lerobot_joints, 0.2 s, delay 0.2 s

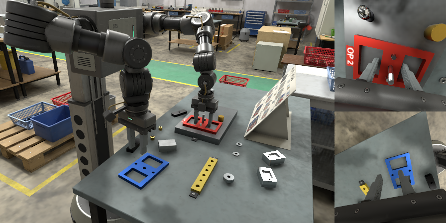R joints 113 58 -123 111 -74 7 63, 460 -431 1002, 0 0 -100, -97 23 0, 38. L joints 96 -6 -125 77 -56 13 82, 539 13 892, 0 0 -100, 100 -5 0, 55. Torso joints 790. Base. Camera 790 -954 1422, -37 82 -44, 91 42 3
{"right_j1.pos": 113.4, "right_j2.pos": 58.5, "right_j3.pos": -123.0, "right_j4.pos": 110.6, "right_j5.pos": -73.9, "right_j6.pos": 6.6, "right_j7.pos": 62.8, "right_grip.pos": 34, "left_j1.pos": 95.8, "left_j2.pos": -5.6, "left_j3.pos": -125.4, "left_j4.pos": 77.0, "left_j5.pos": -55.7, "left_j6.pos": 13.3, "left_j7.pos": 82.2, "left_grip.pos": 50, "t1.pos": 790.3, "forward.pos": 0.0, "left.pos": 0.0, "turn_left.pos": 0.0}

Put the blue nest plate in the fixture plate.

{"right_j1.pos": 112.2, "right_j2.pos": 57.9, "right_j3.pos": -123.1, "right_j4.pos": 111.4, "right_j5.pos": -72.8, "right_j6.pos": 5.7, "right_j7.pos": 55.5, "right_grip.pos": 58, "left_j1.pos": 99.5, "left_j2.pos": -4.6, "left_j3.pos": -122.8, "left_j4.pos": 79.7, "left_j5.pos": -58.1, "left_j6.pos": 15.1, "left_j7.pos": 83.1, "left_grip.pos": 50, "t1.pos": 790.4, "forward.pos": 0.0, "left.pos": 0.0, "turn_left.pos": 0.0}
